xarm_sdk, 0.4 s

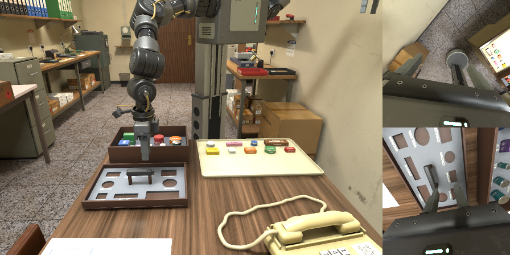R 390 -717 111, 0 1 -100, -83 56 1, 36. L 538 377 567, 0 0 -100, 0 -100 0, 110. Base. Camera 1045 -1031 489, -74 56 -37, 60 80 0
right.set_servo_cartesian([390.2, -716.9, 111.0, 179.5, 0.2, -124.4])
right.set_gripper_position(281)
left.set_servo_cartesian([538.0, 376.7, 567.0, 180.0, 0.0, 0.0])
left.set_gripper_position(850)
base.move(0.0, 0.0, 0.0)

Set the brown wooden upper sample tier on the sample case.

right.set_servo_cartesian([409.1, -752.6, 99.9, 179.9, -0.3, -124.4])
left.set_servo_cartesian([538.4, 376.7, 566.7, 180.0, 0.0, 0.0])
base.move(0.0, -0.1, 0.0)
